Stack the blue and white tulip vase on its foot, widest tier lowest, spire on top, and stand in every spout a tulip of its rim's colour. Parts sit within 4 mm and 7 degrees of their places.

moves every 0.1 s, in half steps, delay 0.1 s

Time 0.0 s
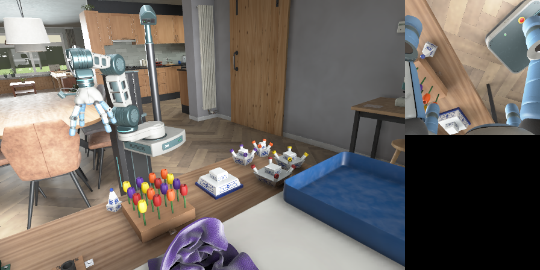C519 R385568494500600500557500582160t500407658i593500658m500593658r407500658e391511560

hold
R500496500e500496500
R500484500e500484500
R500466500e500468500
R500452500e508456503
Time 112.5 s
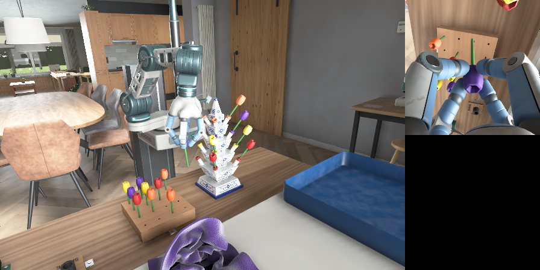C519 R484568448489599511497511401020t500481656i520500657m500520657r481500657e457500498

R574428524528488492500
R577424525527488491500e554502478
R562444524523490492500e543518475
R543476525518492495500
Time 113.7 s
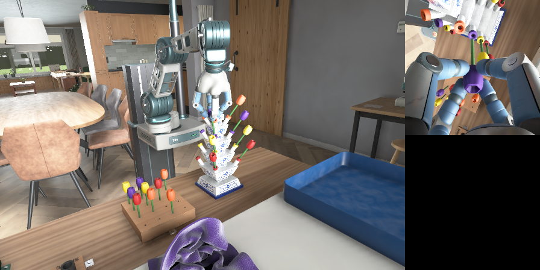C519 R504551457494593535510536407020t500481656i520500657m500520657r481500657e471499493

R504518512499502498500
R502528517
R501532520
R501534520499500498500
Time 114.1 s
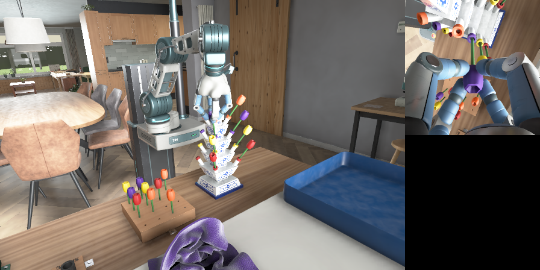C519 R505555460495594535510535407020t500481656i520500657m500520657r481500657e471499495

R502528517i474501485r526501485
R499516512i474501485r526501485
Ri474501485r526501485
R500500500i474501485r526501485
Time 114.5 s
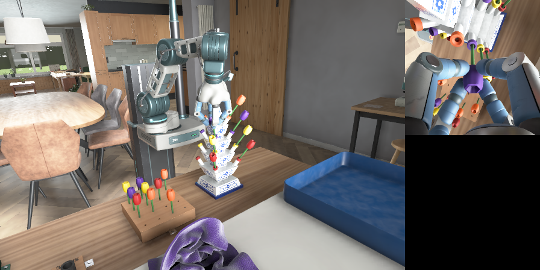C519 R505560463496594535510535407020t500481656i520500657m500520657r481500657e472500495

Ri474501485r526501485
Rt500513493i476501487m500477487r523501487
Rt500506497i489501495m500489495r511501495
Rt500499500i501500500m500501500r499500500
R500498500t500498500i503500500m500503500r497500500
Rt500496500i504500500m500504500r496500500
Rt500494500i506500500m500506500r493500500
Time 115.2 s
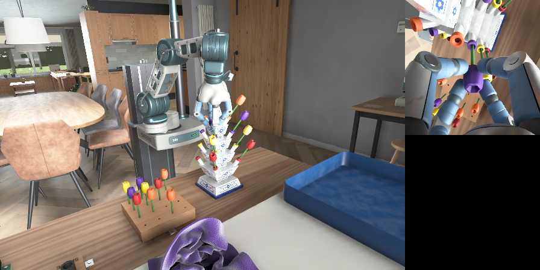C519 R505560463496594535510535407026t500478656i523500657m500523657r478500657e472500495

Rt500494501
Rm500503500
hold
hold
R501498497
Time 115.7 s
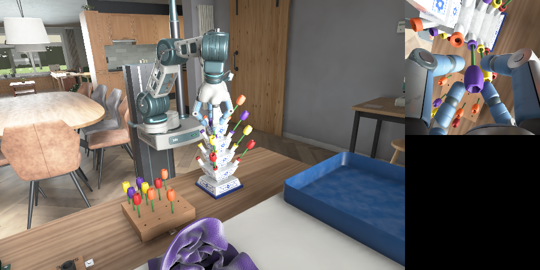C519 R505560463496594535510535407037t500472657i528500657m500528657r472500657e472500495

R500482491495500498500
R498462483486500499500
R481462469477498499500
R458482454470494500500
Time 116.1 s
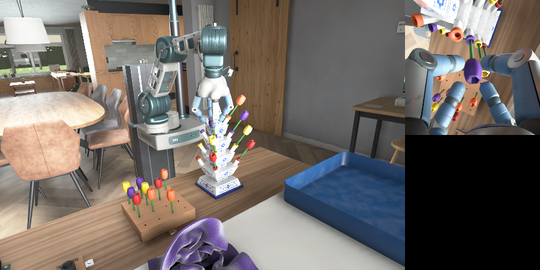C519 R504554459496596526511526404037t500472657i528500657m500528657r472500657e469497498

R437518445470490500500
R426548446471488501500
R424568450473486505500e444554498
R427576455474486507500e446570508
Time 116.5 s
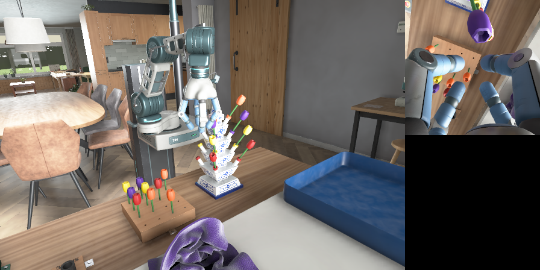C519 R490563447494600506519507402037t500472657i528500657m500528657r472500657e459501499

R431580459476486506500
R438586463475486504500
R440590464473486505500
R442592467473488505500
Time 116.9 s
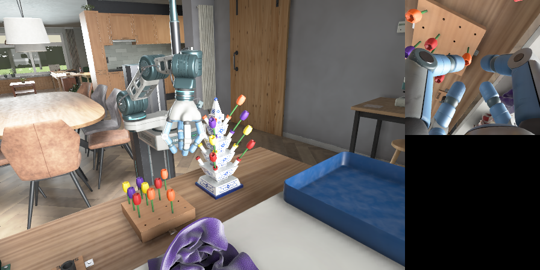C519 R476580438490599487528491404037t500472657i528500657m500528657r472500657e450518504

R455594470480490504500
R465594473486492503500
R478588480492494502500e488582515
R488584486t500502500i498500500m500499500r502500500
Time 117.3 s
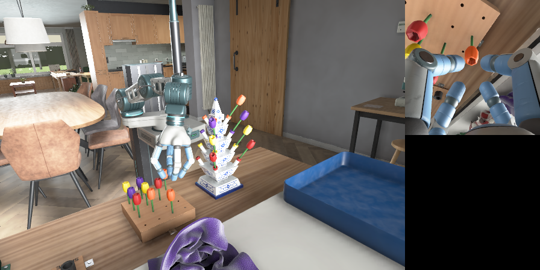C519 R468599433488596476534481408037t500472657i528500657m500528657r471500657e446536509

R494574489497498499500t500505500i495500500m500496500r505500500
R495562491
R497538495499500498500t500505500i495500500m500496500r505500500
Rt500505500i495500500m500496500r505500500
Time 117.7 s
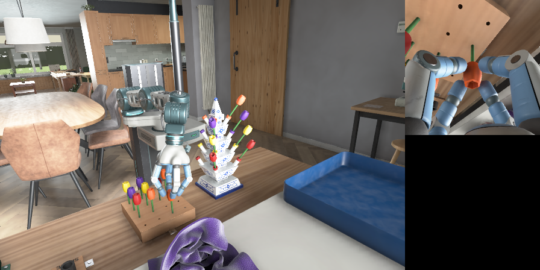C519 R467612431488596475535481408028t500477657i523500657m500525657r476500657e445546509

R499502498t500505500i495500500m500496500r505500500
Rt500501500i499500500m500496500r502500500
Rt500505497i492500496m500493497r508500496
R500500500t500511494i482500491m500483492r518500491
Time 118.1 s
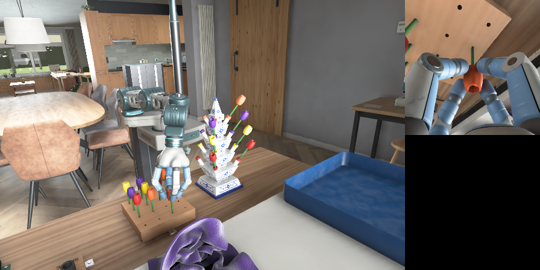C519 R467612431488596475535480408023t500480658i521500658m500522658r479500658e444546509

R500492500t500517490i474500484m500475485r526500484
R500480500i474500485r526500485
R500466500t500516492m500476486
R502448499
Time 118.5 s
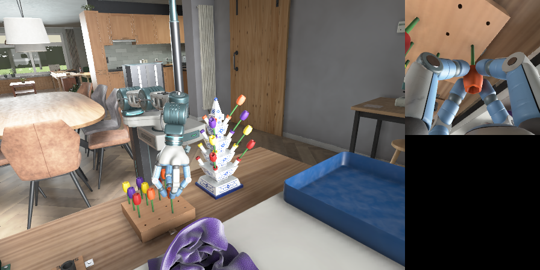C519 R467608431489596475535480408020t500481656i520500657m500521657r480500657e444544509

R503424501
R508404507506500499500
R524398519517500498500
R544400531527500495500
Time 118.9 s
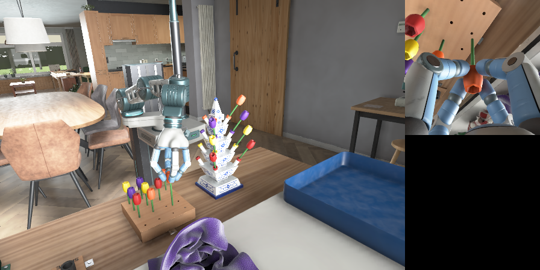C519 R469590433490597480534484407020t500481656i520500657m500521656r480500657e445529506

R554404539530500493500
R556406543530500493500
R557406544530500493500
R559406544529500494500
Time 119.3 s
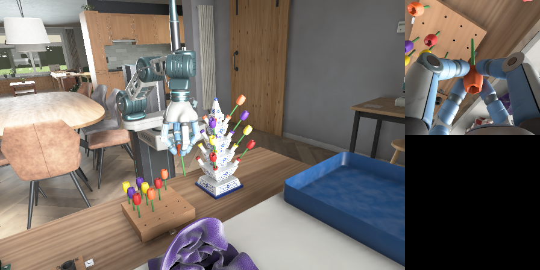C519 R480571441495600500534502406020t500481656i520500657m500521656r480500657e450511499

R559406544525500496500
R558406546521500498500
R559406548519500497500
R559408548514500497500
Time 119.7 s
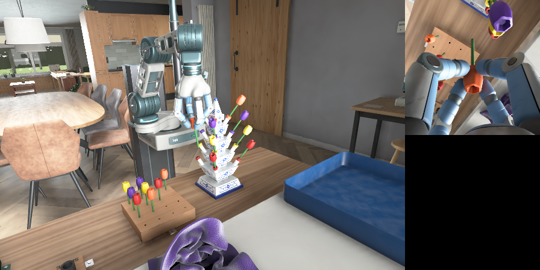C519 R493551451498599515535515407020t500481656i520500657m500521656r480500657e457495500

R555408545512500498500
R549418542511500499500
R542450537511500499500
R530482527509500500500
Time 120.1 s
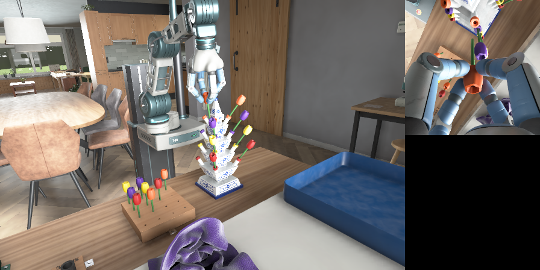C519 R503535460499597523535521409020t500481656i520500657m500521656r480500657e464493501

R515500515
R505502504
hold
hold
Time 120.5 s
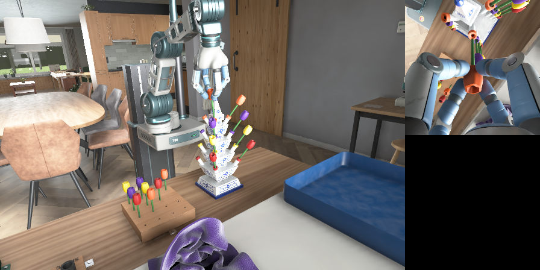C519 R505535462499597525535524409020t500481656i520500657m500521656r480500657e466494501

R501508502502500499500
R501518506504500498500
R504530512506500499500
R503536514508500498500
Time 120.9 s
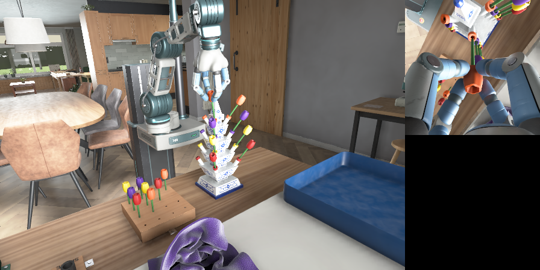C519 R505538464500596527535526410020t500481656i520500657m500521656r480500657e466494501

R505536513508500498500
R501530511506500499500
R501520506
hold
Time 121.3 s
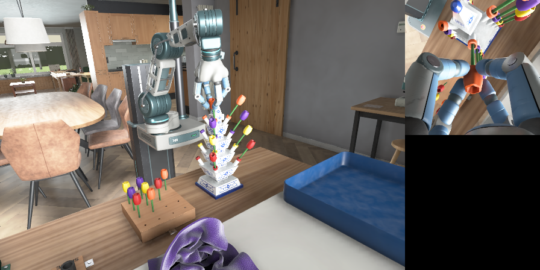C519 R506545466501595531535529411020t500481656i520500657m500521656r480500657e466495501

hold
hold
Rt500508497i487500494m500487494r513500494
Rt500500499i500500501m500501500r501500500
Rt500498500i502500500m500502500r498500500
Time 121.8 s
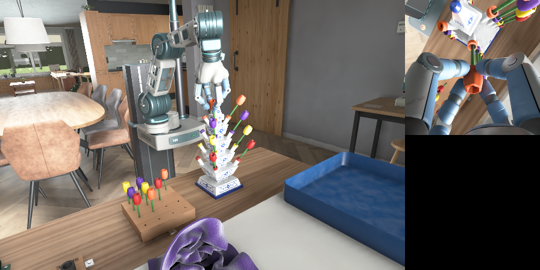C519 R506545466501595531535529411021t500481657i520500657m500521657r480500657e466495501

Rt500496500i504500500m500504500r496500500
Rt500493500i506500499m500506499r494500499
Rt500493501i506500500m500506500r494500500
Rm500503500
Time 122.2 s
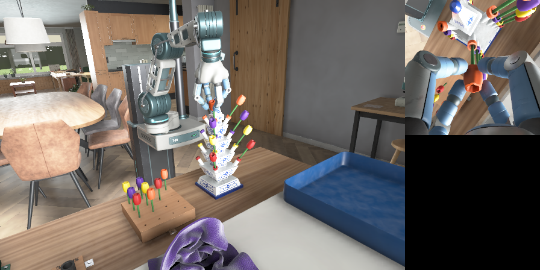C519 R506545466501595531535529411033t500475657i525500657m500527657r475500657e466495501

Rm500500501
R500498500m500500501
hold
R500486496496500497500
